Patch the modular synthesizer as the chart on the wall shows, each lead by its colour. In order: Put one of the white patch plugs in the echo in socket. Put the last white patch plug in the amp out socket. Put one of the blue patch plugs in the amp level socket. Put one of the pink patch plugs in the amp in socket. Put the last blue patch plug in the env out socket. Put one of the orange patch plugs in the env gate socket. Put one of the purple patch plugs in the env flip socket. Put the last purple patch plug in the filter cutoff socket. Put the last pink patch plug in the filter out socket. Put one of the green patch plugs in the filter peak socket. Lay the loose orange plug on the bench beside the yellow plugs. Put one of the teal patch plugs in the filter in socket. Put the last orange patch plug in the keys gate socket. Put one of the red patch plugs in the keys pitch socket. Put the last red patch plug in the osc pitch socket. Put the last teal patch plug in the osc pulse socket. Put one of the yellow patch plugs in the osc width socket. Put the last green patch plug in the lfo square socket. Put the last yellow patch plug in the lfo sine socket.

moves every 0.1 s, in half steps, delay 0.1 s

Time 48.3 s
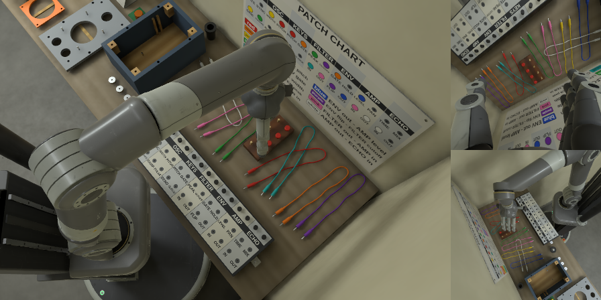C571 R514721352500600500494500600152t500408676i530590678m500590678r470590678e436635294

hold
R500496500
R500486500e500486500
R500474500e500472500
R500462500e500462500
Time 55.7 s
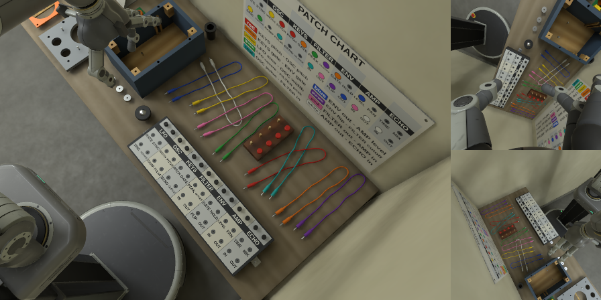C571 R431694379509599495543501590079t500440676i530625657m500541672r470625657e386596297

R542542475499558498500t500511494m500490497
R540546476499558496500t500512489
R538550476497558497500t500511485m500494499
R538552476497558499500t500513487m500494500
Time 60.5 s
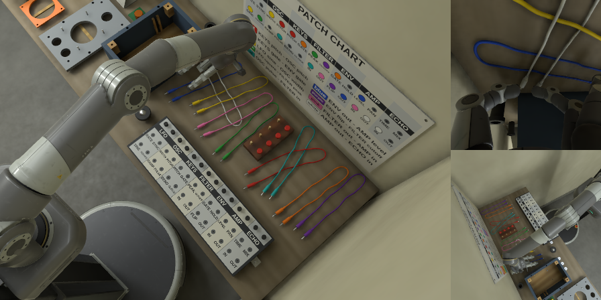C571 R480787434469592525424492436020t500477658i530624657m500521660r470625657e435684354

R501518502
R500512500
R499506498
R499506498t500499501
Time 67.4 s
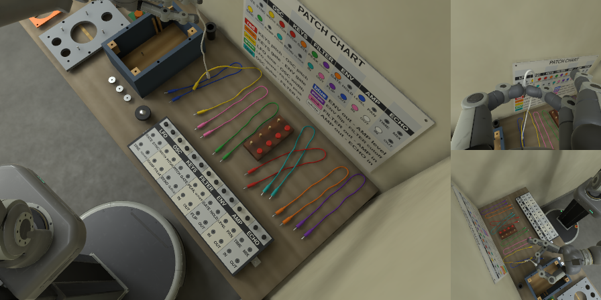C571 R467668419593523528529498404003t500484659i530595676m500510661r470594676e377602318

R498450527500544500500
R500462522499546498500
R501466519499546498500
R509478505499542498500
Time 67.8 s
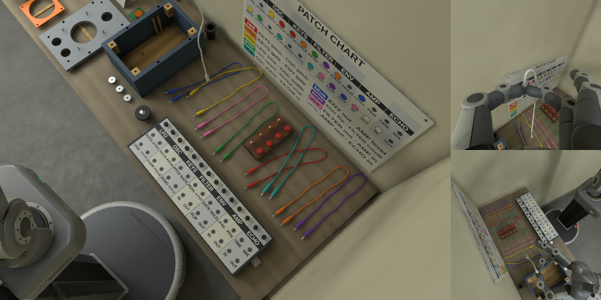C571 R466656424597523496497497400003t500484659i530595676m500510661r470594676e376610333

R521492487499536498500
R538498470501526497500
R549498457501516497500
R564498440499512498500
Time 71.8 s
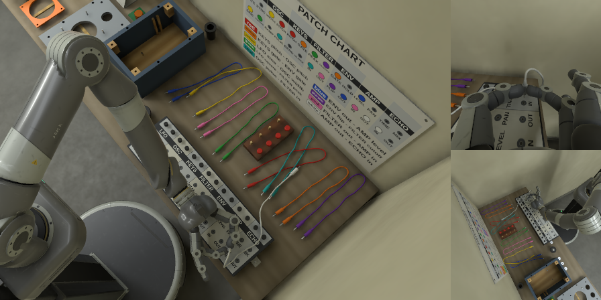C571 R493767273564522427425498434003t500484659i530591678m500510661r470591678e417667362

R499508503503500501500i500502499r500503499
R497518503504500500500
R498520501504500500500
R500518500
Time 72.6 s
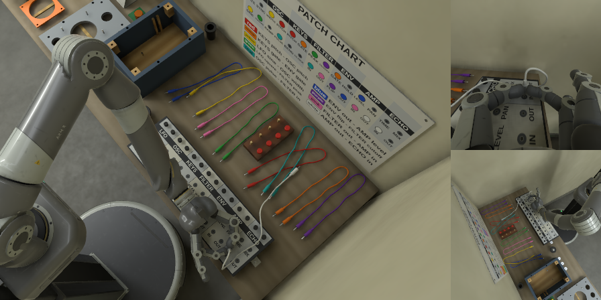C571 R493773273564525427425499434003t500484659i530595677m500510661r470594677e418670363

Rt500512492m500482488
Rt500513491i500500499m500480486
Rt500515490m500477484
Rt500517489m500475482
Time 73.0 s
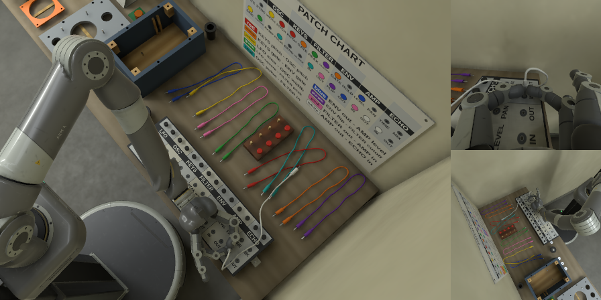C571 R493773273564525427425499434003t500484659i530594677m500510661r470594677e418671363

R500500500t500518487m500472479
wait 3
Rt500517489m500475482
Rt500508495m500487493
Rt500499500m500500501
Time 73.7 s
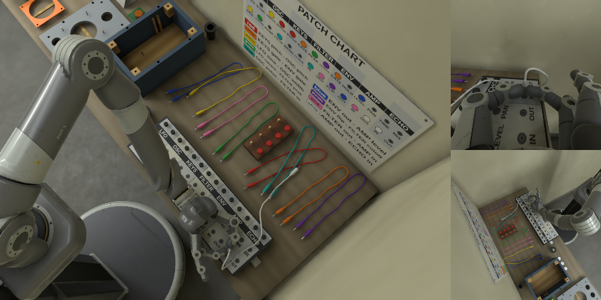C571 R493773273564525427425499434003t500484659i530595676m500510661r470594677e418671363

Rt500498500m500502500
Rt500497500m500503500
Rt500495500i500504498m500507500r500504498
Rt500497499i500516491m500506499r500516491
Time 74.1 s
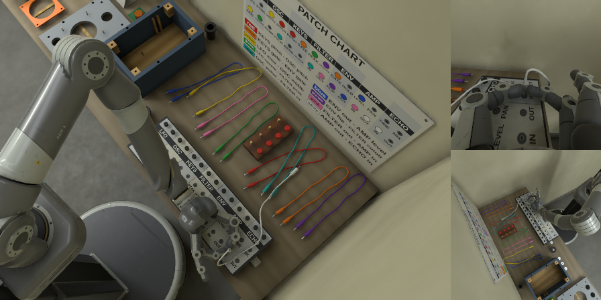C571 R493773273564525427425499434004t500483659i530595676m500511661r470594677e418671363

Rt500499499i500520489r500519489
Ri500516490m500501499r500519488
R503494497t500501500i500512492r500514490
R506488493501500497500i500510492r500510492
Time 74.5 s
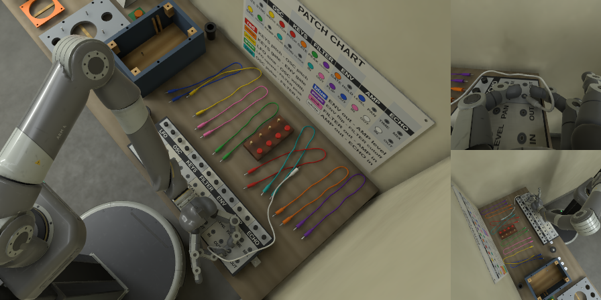C571 R493773273564525427425499434014t500480658i530613666m500517660r470613666e418671363

R508484493i500508494r500507494
R510482492503502497500
R506486493
hold
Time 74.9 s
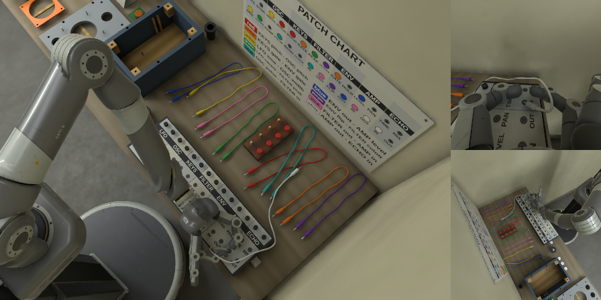C571 R495770271564525427425501434013t500481658i530624657m500517660r470624658e418669362

hold
hold
Rt500502500m500498500
Rt500505500m500495500
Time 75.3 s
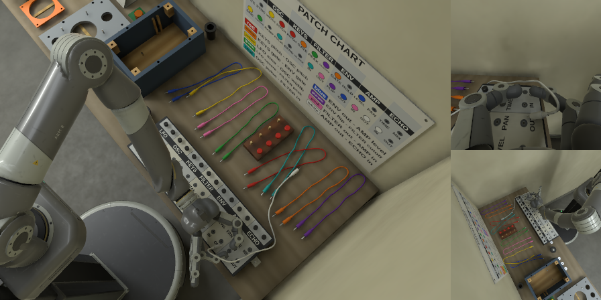C571 R495769271564525427424502434013t500481658i530624657m500517660r470624657e418668362

Rm500495500
Rt500505500m500495500
Rt500504500m500495500
Rt500504500m500495500
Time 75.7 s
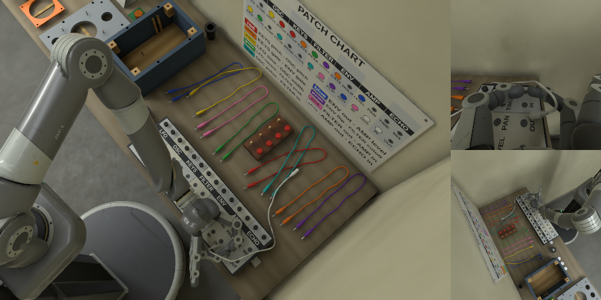C571 R495769271564525427424502434003t500486658i530624657m500512660r470624657e418668362

Rt500504500m500495500
Rt500505500m500494500
R500502500t500505499m500494499
Rt500506499
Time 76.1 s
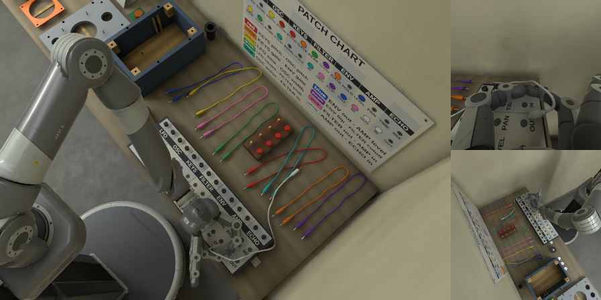C571 R495769271564525427424502434000t500489659i530624657m500508662r470624657e418668362

R500504500t500502498m500495497
R501504502t500507495i500498502m500487492r500496503
R500504500t500513490i500495504m500477484r500493506
R500504500t500519486i500492507m500469476r500492506
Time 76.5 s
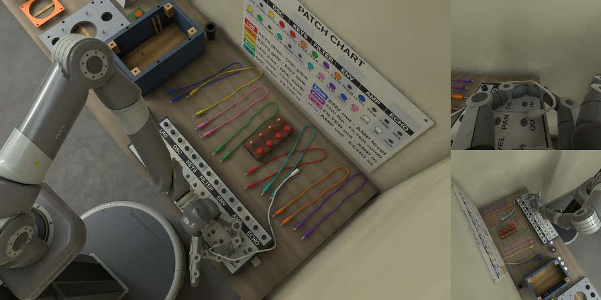C571 R495770271564525427424502435000t500490659i530624658m500508662r470623658e419669362

R500506500t500519486i500492506r500492506
R500506500i500492506r500492506
R500508500i500492506r500492505
Ri500492505r500492505
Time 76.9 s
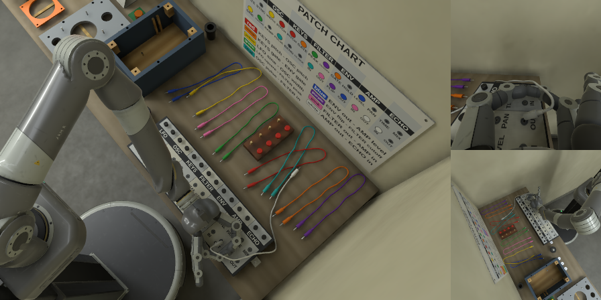C571 R495771271564525427424502434000t500491658i530614666m500507661r470613666e419670362

Ri500492505r500492505
R500504500r500492505
R500510500i500494503r500492504
R499512498r500492504
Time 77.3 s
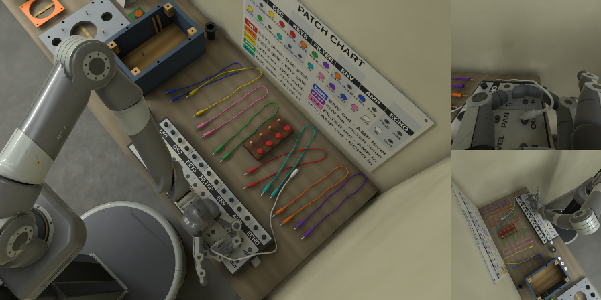C571 R495772271564525427424502434000t500491658i530605671m500507661r470603672e419671363

R500510500i500495502r500494503
R500506500i500495502
Ri500495502r500498501
R500496500i500496502
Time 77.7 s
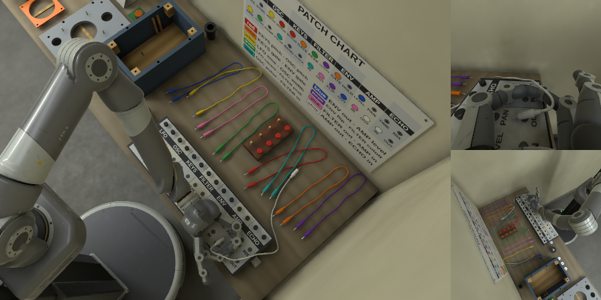C571 R495774271564524427424502435000t500491658i530599674m500507661r470595676e419673363

R500488500
R500488500
R500494500
hold
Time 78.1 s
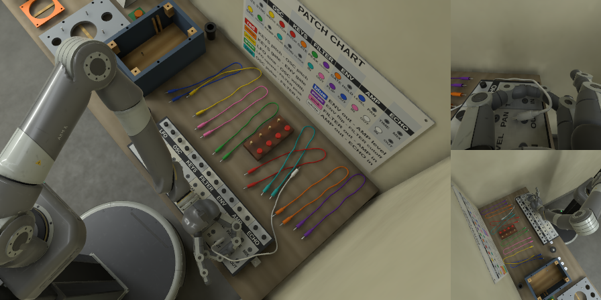C571 R495772271564525427424502434000t500491658i530595676m500507661r470595676e419672363

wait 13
Rt500517489i500501499m500472479r500501500
Rt500504500i500510495m500489497r500510495
R499498498t500477515i500523486m500520512r500523486
Rt500461517i500522487m500544516r500522486
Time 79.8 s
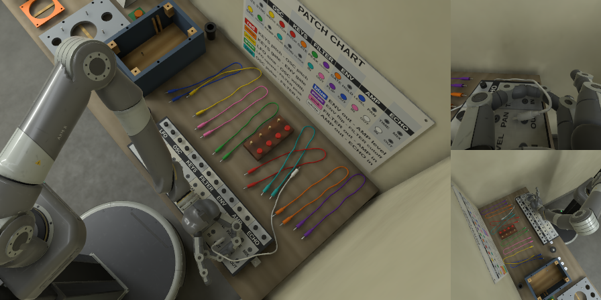C571 R495772271564525427424502434000t500490659i530597675m500507662r470598675e419672363

Rt500460513i500516489m500543512r500516489
Ri500510492m500528505r500510492
Rt500486501i500505495m500513501r500506495
hold
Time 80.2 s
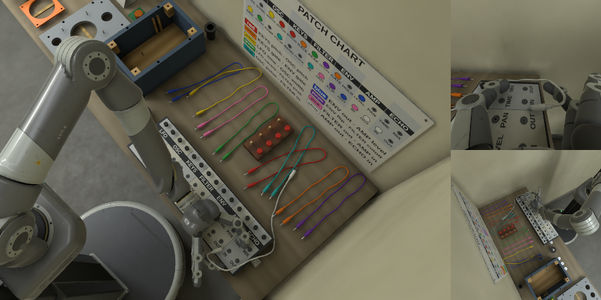C571 R495772271564525427424502435074t500451677i530620661m500549678r470621660e419671363

Rt500498499i500505496m500502500
hold
Rm500499500
hold
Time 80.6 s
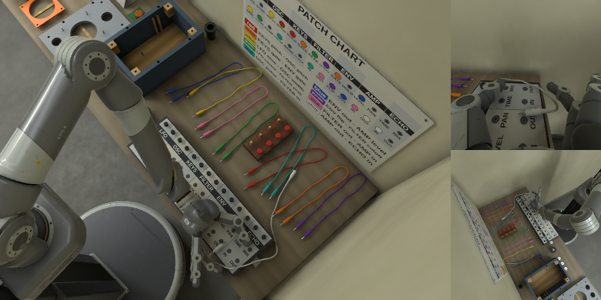C571 R495772271564525427424502434085t500446676i530623658m500554678r470625657e419671363

R497500499
hold
hold
R499498498
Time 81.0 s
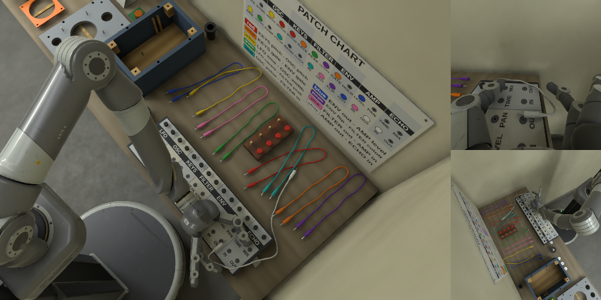C571 R495772271564525427424502435085t500445676i530625657m500553678r470625657e419671363

hold
R497498499
R497500499
hold
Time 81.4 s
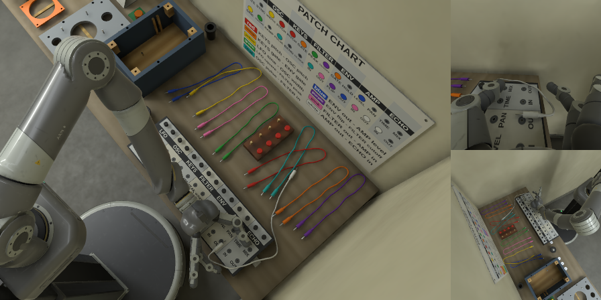C571 R494772270564525427424502435085t500445676i530625657m500553678r470625657e419671363

R499500498
R499498498
R497498499
hold
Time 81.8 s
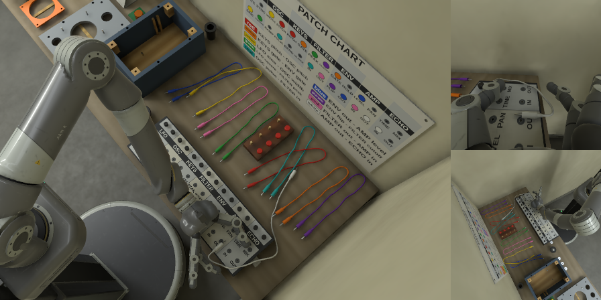C571 R494772270564525427424502434085t500445676i530625657m500553678r470625657e418671363

R499500498
R499500498
R497498499
R497498499
hold
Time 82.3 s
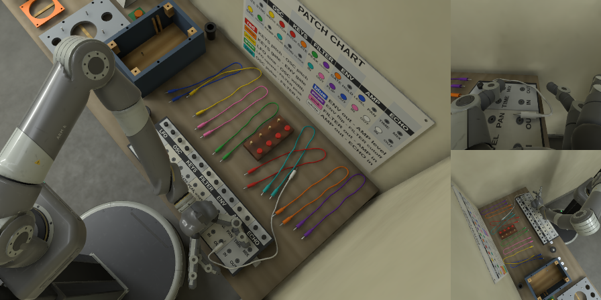C571 R494772270564525427424502434085t500445676i530625657m500553678r470625657e418671363

R499500498
hold
R497498497
hold
hold
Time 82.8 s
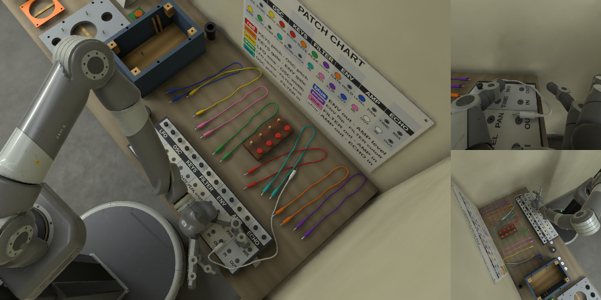C571 R493771270564525427424502434085t500445676i530625657m500553678r470625657e418671363

R499500498
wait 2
R500474500t500501500m500498500e498468494
R500448500t500510494m500490495e493442488
R500436500506502500500t500512491m500488492e488422481
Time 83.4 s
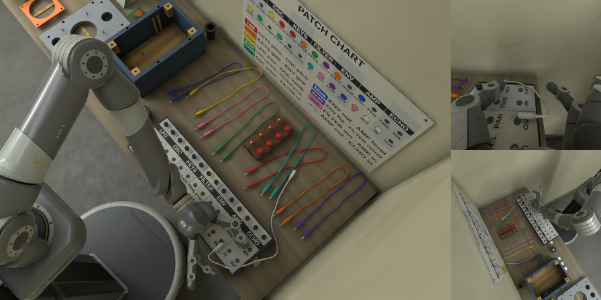C571 R493769269564524427424502434084t500445676i530625657m500553678r470625657e418669363

R500438500514506499500t500512488m500488487e490408470
R502456499530514494500t500513486m500488486e502400452
R501478497543520494500t500510490m500489491
R503486497549522493500m500490496
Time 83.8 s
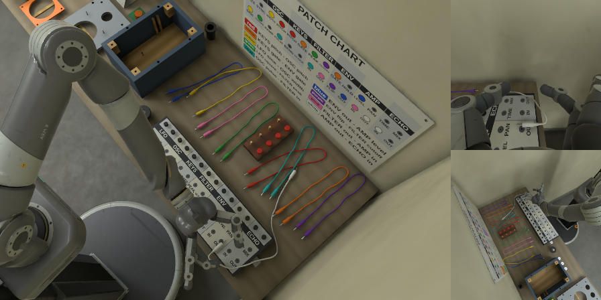C571 R493757269560533427421511439052t500461664i530625657m500536664r470625657e416649355

R502486499551522493500t500503498m500490499
R499484498551522493500t500502499m500489499
R501482497548522491500t500503501m500494500
R501482497548522491500t500505502m500495500
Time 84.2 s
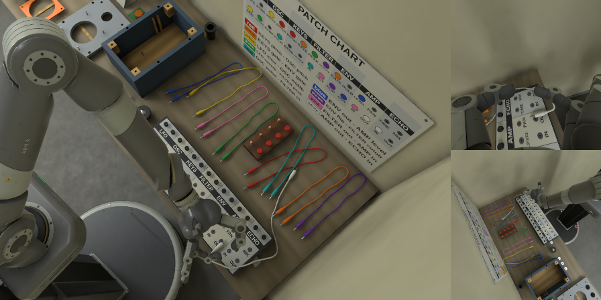C571 R493754269551556435414535463032t500469656i530625657m500523660r470625657e417628339

R497482499550520491500t500506501
R493482499550520491500t500505500
R489482500551520493500t500505500
R484486502550520495500t500504500
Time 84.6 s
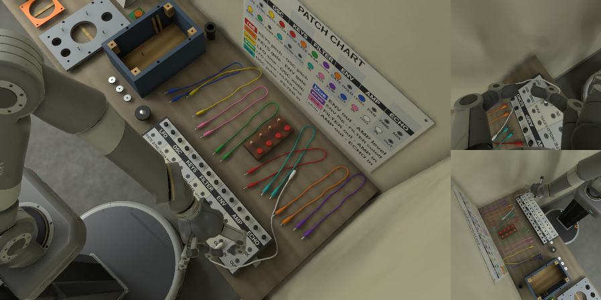C571 R492750269547575452414550494022t500474658i530625657m500519660r470625657e414613321

R480492504549520498500t500501500
R484500504537514500500t500502498i500498502m500496498r500499501
R490508502524510501500t500503500i500499500m500501500r500499500
R492512501520508503500t500503499i500499501m500497499r500499501
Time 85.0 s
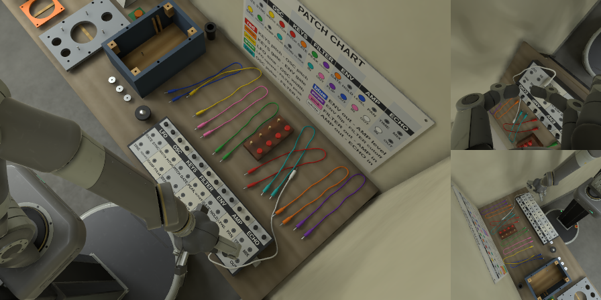C571 R489749270544586472416550522019t500477658i530625657m500518660r470625657e410604303

R492510501520508503500t500502500i500501499m500502501r500502498
R492508501520510503500
R494510500520510503500r500503497
R494512502521510504500
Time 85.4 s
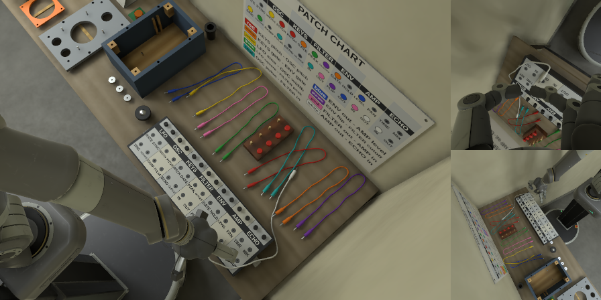C571 R487751271540590484418543537015t500479658i530623659m500518660r470623659e412602292

R496512500524512506500
R494512500524510506500r500503497
R494518500529514508500
R495524498539522512500
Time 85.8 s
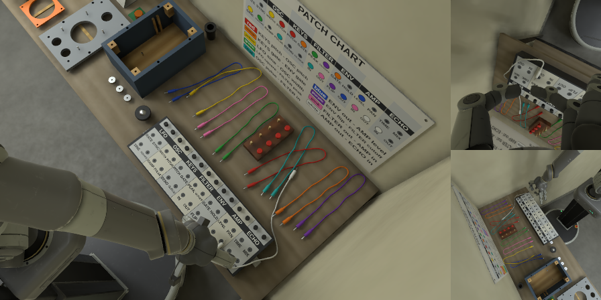C571 R485754272536593496420533550016t500479658i530623659m500518660r470622659e414602281

R496528500545524515500
R495528498545524516500
R493532499538520515500
R492536501528514510500
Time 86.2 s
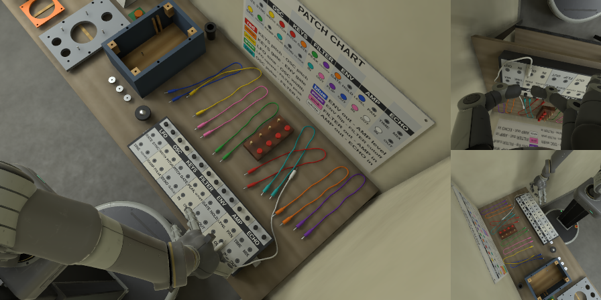C571 R484760272528594520429506570016t500479658i530623659m500518660r470622659e423607274

R494528500515506505500
hold
R498500501
R499500503500500500500
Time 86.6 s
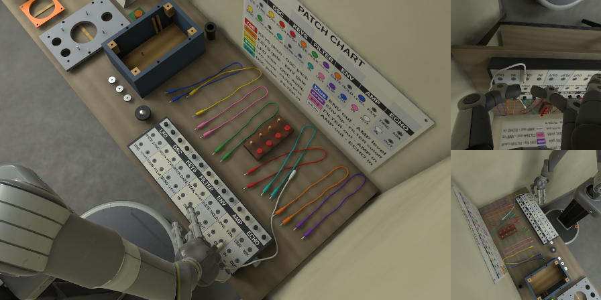C571 R483765272525592531434492575016t500479658i530623659m500518660r470622659e430612269

hold
R503510501500502500500
R507526506
R511538511500504500500
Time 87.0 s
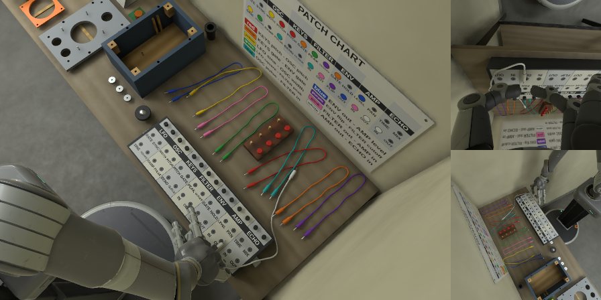C571 R483766273525592531434492575016t500479658i530623659m500518660r470622659e431612269

R513544512e535530486
R510540509500502500500e531528486
R503528503e522520489
R501518502
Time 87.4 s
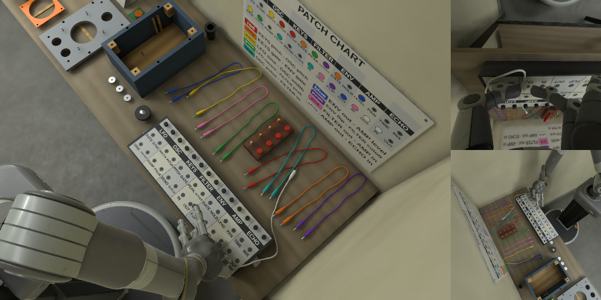C571 R485774275525592531436492576016t500479658i530623659m500518660r470622659e438618267

R500514500
R500510500
R500504500
Rt500499502
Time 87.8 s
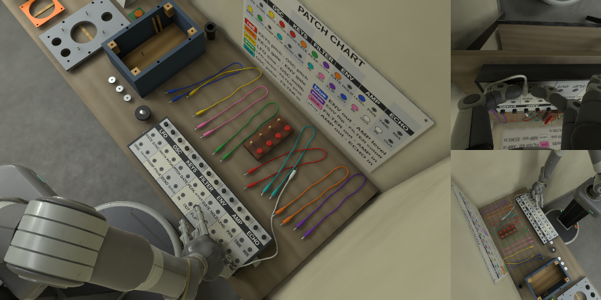C571 R485778275525592530436492577015t500480656i530623659m500518660r470622659e440621266

hold
Ri500502498m500499500r500502498
Rt500503502m500495500
Rt500503501
Rt500503501i500502498m500495500r500503497
Rt500503501m500495500
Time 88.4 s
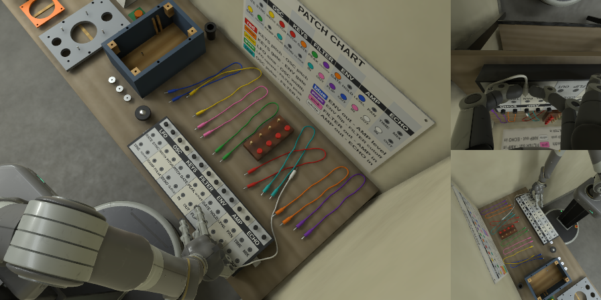C571 R486778275526592530436493577010t500482657i530623659m500515660r470621660e440620266

Rt500503501m500495500
Rt500503501m500499500
Rt500501499i500502498m500495497r500503497
Ri500500499r500501499
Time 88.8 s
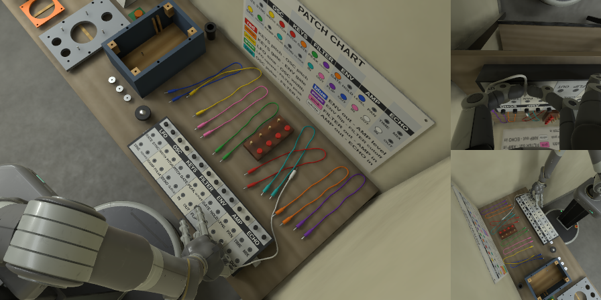C571 R486778275526592530436493577004t500485657i530622659m500512661r470621661e440620266

R499502503t500502499i500499501m500494497r500501499
R499498503r500501499
R498492501i500501499r500501499
R500486500r500501499
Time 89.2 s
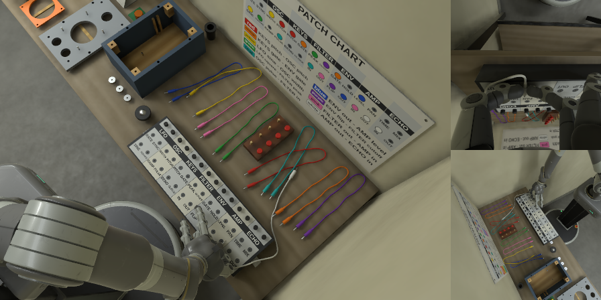C571 R485778275525592530436492576004t500484657i530619662m500511660r470618663e440620266

R500480500t500504498i500498502m500494497r500500499
R500474500i500494505m500493497r500498501
R500472500t500505497i500492506m500492496r500497502
R498472501t500506497r500498501
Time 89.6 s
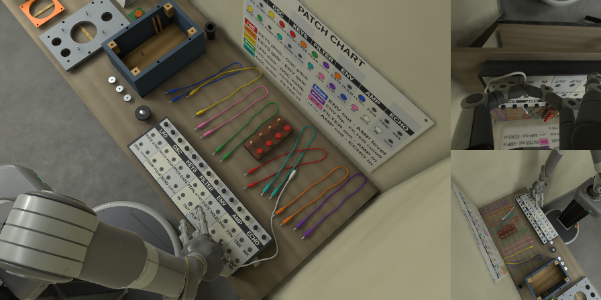C571 R485775275525592531436492576004t500484658i530619662m500511660r470614666e437617267

R498480501i500495503m500491496r500499500
Ri500494504r500501499
Ri500493505r500503498
R502500499i500493504m500491495r500504498
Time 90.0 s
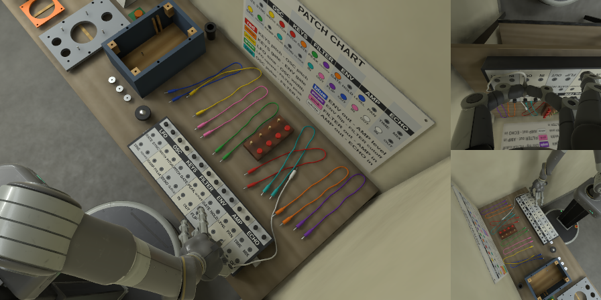C571 R485770275525592531436492577003t500484658i530609669m500510661r470604672e434615269

Ri500497501
R500478500497500499500t500509495i500501499m500488493
R502446499494498496500i500497501m500487492
R503430501481490490500t500510494i500495502m500486491r500499500
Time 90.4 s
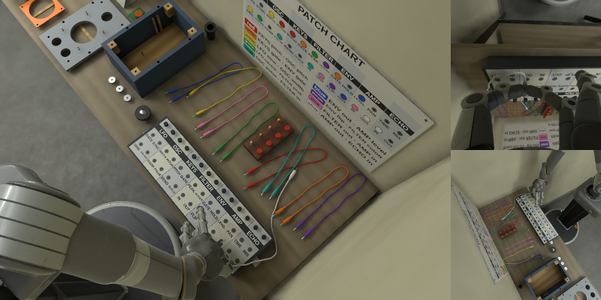C571 R485769275525592530436492577003t500484658i530603673m500510661r470607671e432613270

R501434504465480484500m500485491
R502440506457476478500t500511493i500495502m500484490r500498501
R503442503454476477500i500498501r500496502
R503446501457478478500i500501500m500483489
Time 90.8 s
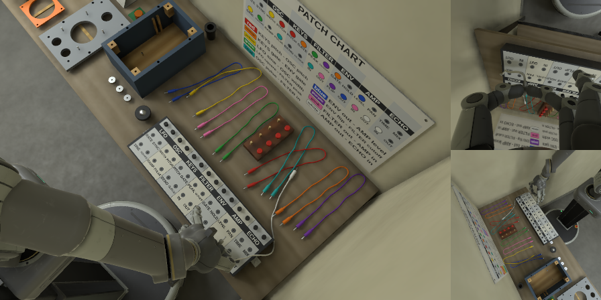C571 R486753275534593513428517567003t500484658i530598675m500510661r470606671e415603278

R504452500463482483500t500512493i500504498m500482489r500498501
R506456500464484484500t500512492i500504498m500482488r500499500
R509452501460482486500t500513492i500504498m500481488
R510446498453480484500t500513491m500480487
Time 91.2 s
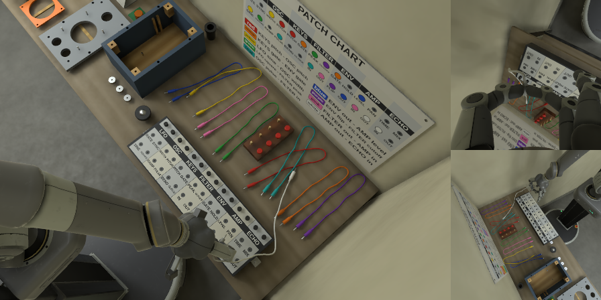C571 R488742274547588492424546546003t500484658i530600674m500510661r470603673e402598282

R512466497451480490500t500514491
R515502500448482499500
R517532504447482506500t500515490i500499500m500478485
R509548507447480513500
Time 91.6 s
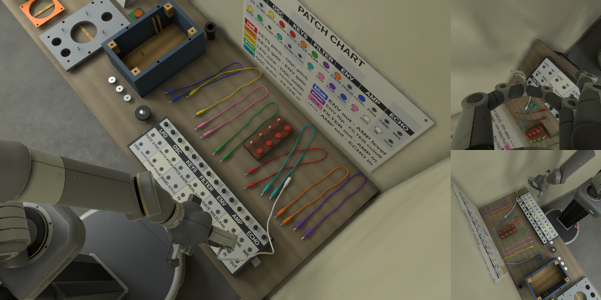C571 R490735273556577469422562513003t500484658i530603673m500511661r470602673e400598287

R502552506448480514500i500498501m500477485r500499501
R501554504448480514500
R501550504448480514500t500516489i500498501m500476484r500497501
R501542504447480513500m500475483r500497501
